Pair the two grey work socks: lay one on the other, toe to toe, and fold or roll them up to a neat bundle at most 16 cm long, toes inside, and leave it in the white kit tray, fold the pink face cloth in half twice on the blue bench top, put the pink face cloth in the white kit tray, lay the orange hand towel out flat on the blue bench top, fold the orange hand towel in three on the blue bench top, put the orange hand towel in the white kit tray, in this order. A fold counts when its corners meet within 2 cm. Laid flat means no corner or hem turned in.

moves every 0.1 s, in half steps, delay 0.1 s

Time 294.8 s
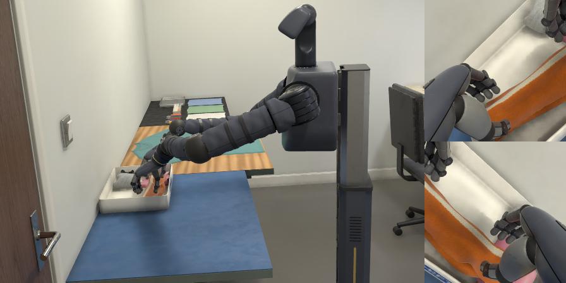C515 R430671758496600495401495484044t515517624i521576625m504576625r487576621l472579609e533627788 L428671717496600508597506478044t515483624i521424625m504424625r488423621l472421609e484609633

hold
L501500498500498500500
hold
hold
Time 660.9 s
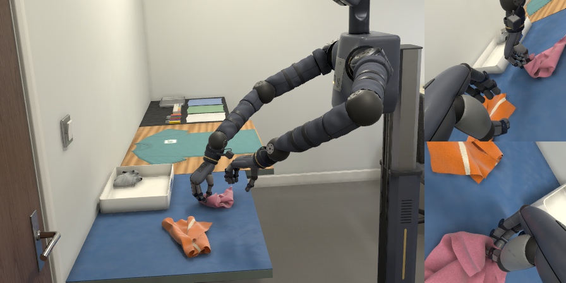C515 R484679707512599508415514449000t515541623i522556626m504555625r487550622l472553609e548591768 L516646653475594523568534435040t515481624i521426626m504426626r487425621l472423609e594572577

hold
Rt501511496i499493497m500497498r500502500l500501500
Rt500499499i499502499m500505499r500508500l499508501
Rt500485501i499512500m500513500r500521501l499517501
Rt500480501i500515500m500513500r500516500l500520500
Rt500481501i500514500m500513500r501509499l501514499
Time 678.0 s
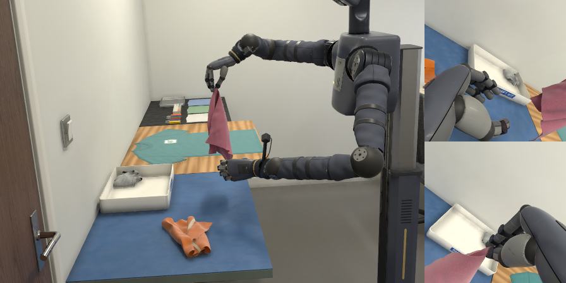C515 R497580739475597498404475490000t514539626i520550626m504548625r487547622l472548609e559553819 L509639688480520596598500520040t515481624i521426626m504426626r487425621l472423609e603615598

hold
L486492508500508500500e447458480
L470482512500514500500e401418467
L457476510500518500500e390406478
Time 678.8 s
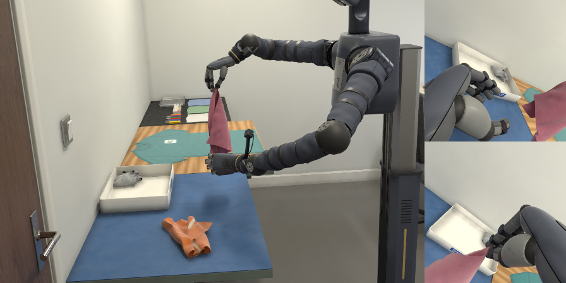C515 R497580739475597498404475490000t514539626i520550625m504548625r487547622l472548609e559553819 L498632692499520598600501501040t515481624i521426626m504426626r487425621l472423609e571588597

L458474512498518499500
L470484508498514499500
hold
hold
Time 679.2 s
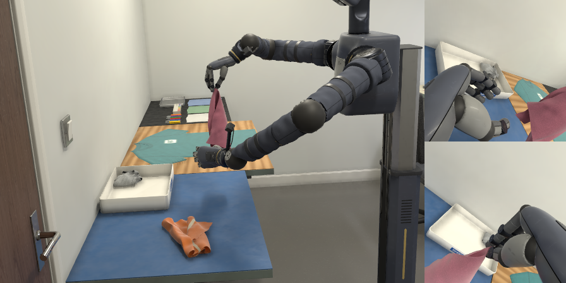C515 R497580739475597498404475490000t514539626i520550625m504548625r487547622l472548609e559553819 L490628694512521597599500488040t515481624i521426626m504426626r487425621l472423609e561579602

L503498499
hold
R500500500
hold
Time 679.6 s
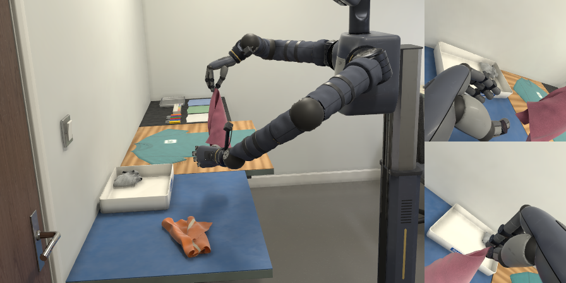C515 R497580739475597498404475490000t514539626i520550625m504548625r487547622l472548609e559553819 L490628694511521597599500488040t515481624i521426626m504426626r487425621l472423609e561579602

hold
hold
hold
hold
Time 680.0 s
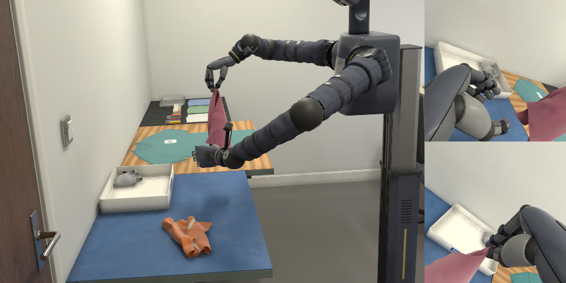C515 R497580739475597498404475490000t514539626i520550625m504548625r487547622l472548609e559553818 L490628694511521597599500488040t515481624i521426626m504426626r487425621l472423609e561580602

hold
hold
hold
hold
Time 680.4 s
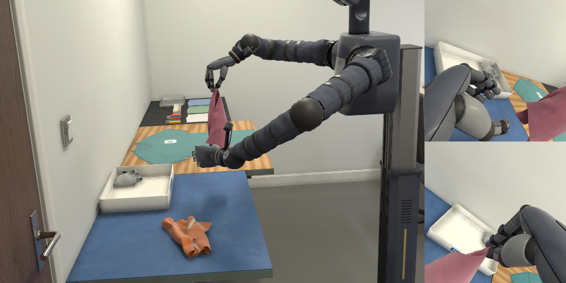C515 R497580739475597498404475490000t514539626i520550625m504548625r487547622l472548609e559553818 L490628694511521597599500488040t515481624i521426626m504426626r487425621l472423609e561580602

hold
hold
hold
hold
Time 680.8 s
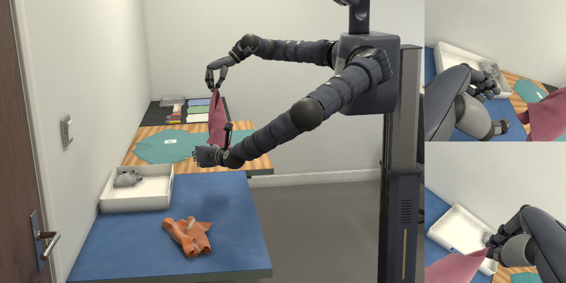C515 R497580739475597498404475490000t514539626i520550625m504548625r487547622l472548609e559553818 L490628694511521597599500488040t515481624i521426626m504426626r487425621l472423609e562580602

hold
hold
L500508521500498500500t500498500i500502500m500501500r500502500l501502500
L499514541t501494499i500505499m500502499
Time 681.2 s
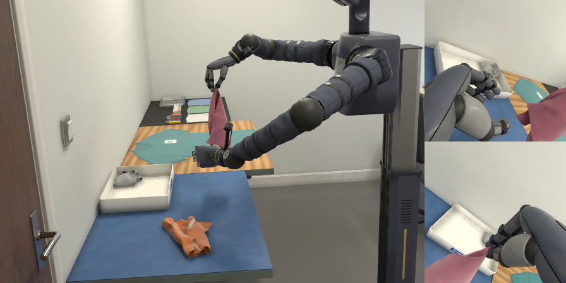C515 R497580739475597498404475490000t514539626i520550625m504548625r487547622l472548609e559553818 L490628696511521597599500489040t515481624i521426626m504426626r487426621l472424609e561581603

L499520553501496498500t500499500i500502500m500501500
L497522556500494500500t500499500m500501500
L496522558500494500500i500499500
L497520556500496500500
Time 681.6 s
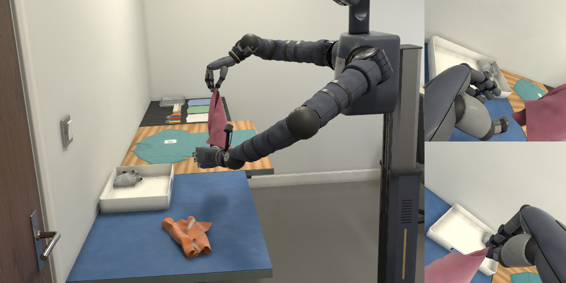C515 R497580739475597498404475490000t514539626i520550625m504548625r487547622l472548609e559553818 L489633708508521598600500492036t515478624i521428626m504427625r487427621l473425609e560589610

L499516548500496500500
L500510539
L503506534
L502504532
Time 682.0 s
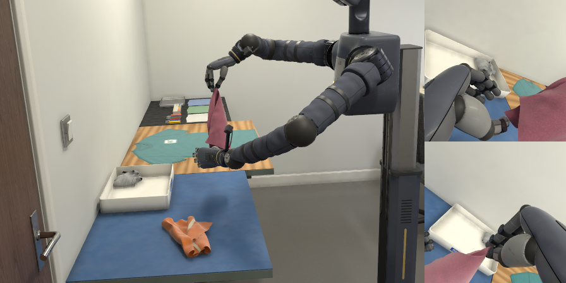C515 R497580739475597498404475490000t514539626i520550625m504548625r487547622l472548609e559553818 L489636718506521598600500494036t515478624i521428625m504427625r487427621l473425609e560596616

L501504519
hold
L500500500
hold
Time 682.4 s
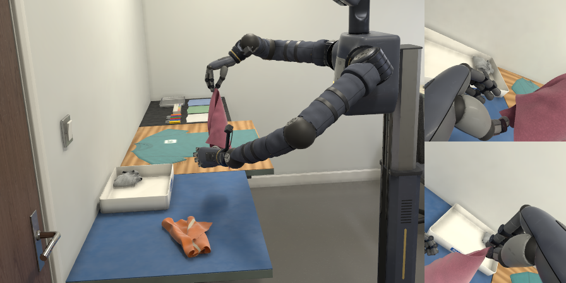C515 R497580739475597498404475490000t514539626i520550625m504548625r487547622l472548609e559553818 L489636720506521598600500494036t515478624i521428625m504427625r487427621l473425609e559597618

hold
hold
hold
hold
hold
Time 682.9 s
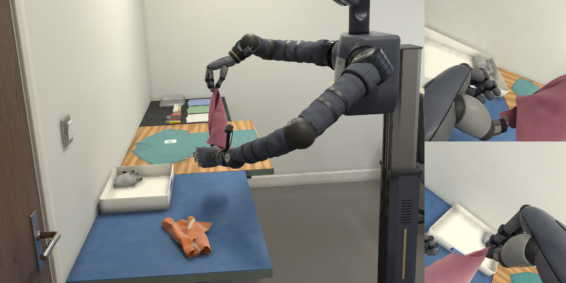C515 R497580739475597498404475490000t514539626i520550625m504548625r487547622l472548609e559553818 L489636720506521598600500494036t515478624i521428625m504427625r487427621l473425609e559597618

L499500502500508500500
L497502505500518500500
L495502509500526500500
L494504510500530500500
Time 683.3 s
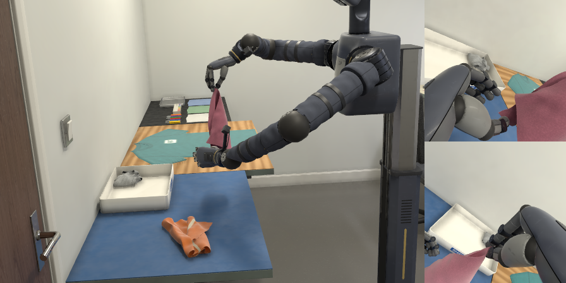C515 R497580739475597498404475490000t514539626i520550625m504548625r487547622l472548609e559553818 L489637721518520596598500482036t515478624i521428625m504427625r487427621l473425609e553589622

L495504513500532500500
L500506516500530500500
L505504519500522500500
L507504523498514499500
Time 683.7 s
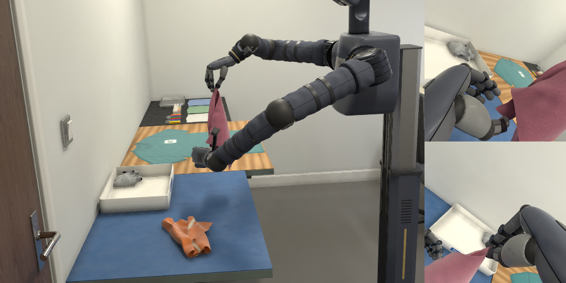C515 R497580739475597498404475490000t514539626i520550625m504548625r487547622l472548609e559553818 L490638725538520590592500462036t515478624i521428625m504427625r487427621l473425609e547585635

L507506523498512499500
L507504523500510500500
L505502515
L501500505500502500500
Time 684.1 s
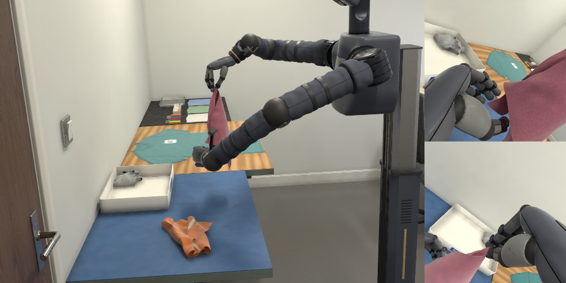C515 R497580739475597498404475490000t514539626i520550625m504548625r487547622l472548609e559553818 L491639729544520588589500455036t515478624i521428625m504427625r487427621l473425609e546586640

hold
L501500498
hold
hold
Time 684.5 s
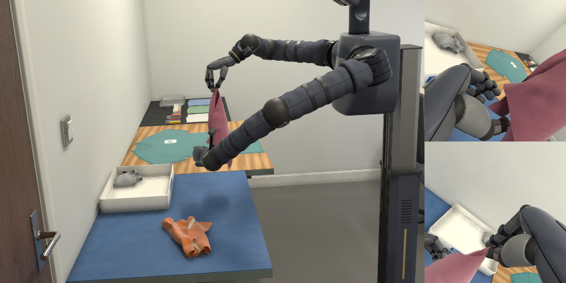C515 R497580739475597498404475490000t514539626i520550625m504548625r487547622l472548609e559553818 L492639729544520587589499455036t515478624i521428625m504427625r487427621l473425609e546586641

Li500501500m500501500r500501500
Lt500495500i500505500m500505500r500505500l500504500
hold
Li500505500m499505500r500505500l500504500
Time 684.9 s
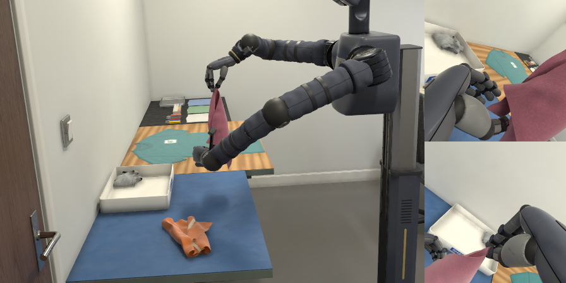C515 R497580739475597498404475490000t514539626i520550625m504548625r487547622l472548609e559553818 L492639729544520587589499455029t515475624i521432625m505431625r487431621l473428609e546586641

Lt500496500i500505500m499505500r500505500l500505500
Lt500496500i500505500m500505500r500505500
Lt500496500i500505500m500505500r500505500l500505500
Lt500496500i500505500m500505500r500505500l500505500
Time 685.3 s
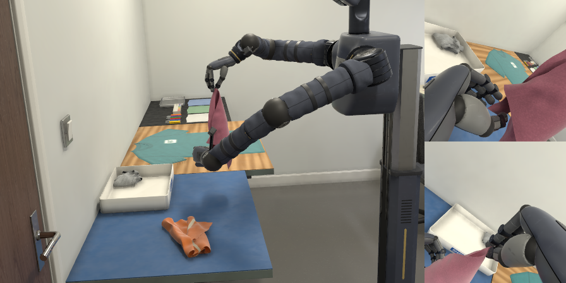C515 R497580739475597498404475490000t514539626i520550625m504548625r487547622l472548609e559553818 L492639729544520587589499455018t515471624i521437625m504437625r487437621l473433609e546586641

Lt500496500i500505500m500505500r500505500l500505500
Lt500496500i500505500m500505500r500505500l500505500
Lt500496500i500506500m500505500r500505500l500505500
Lt500496500i500506500m500505500r500505500l500505500
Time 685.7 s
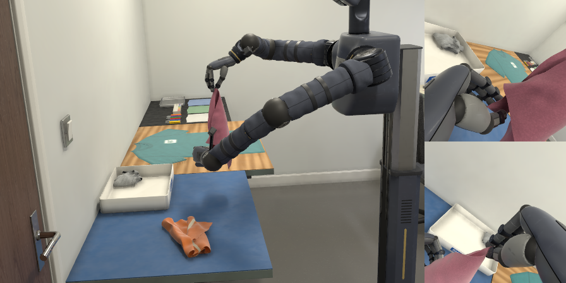C515 R497580739475597498404475490000t514539626i520550625m504548625r487547622l472548609e559553818 L492639729544520587589499455008t516466624i521443626m504443626r487443622l473439609e546586641

Lt499496500i500506500m500506500r500505500l500505500
Lt499495500i500506499m500506500r500505500l500505500
Lt500495500i500506499m500506500r500505500l500506500
Lt500495500m500506500r500505500l500506500
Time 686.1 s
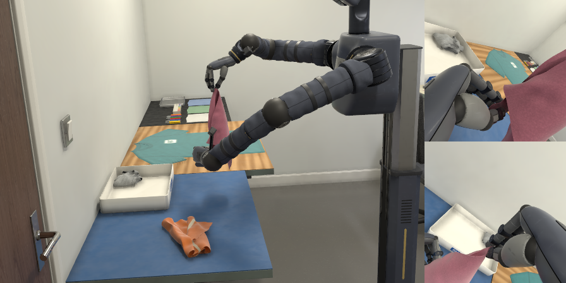C515 R497580739475597498404475490000t514539626i520550625m504548625r487547622l472548609e559553818 L492639729544520587589499455000t515462625i521449626m504450626r487449622l472446610e546586641

Lt500493500r500504500l500505500
Li500503499m500502499
Lt501489497i499506498m501504498
Lt502482493i499511496m501506496
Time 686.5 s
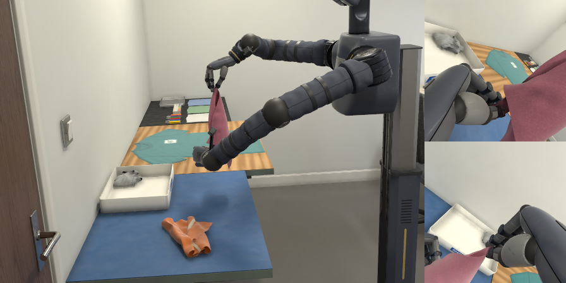C515 R497580739475597498404475490000t514539626i520550625m504548625r487547622l472548609e559553818 L492639729544520587589499455000t515461626i522448626m504451627r487453622l472451610e546586641

Lt502478491i498513495m501508496
hold
hold
Li499512495
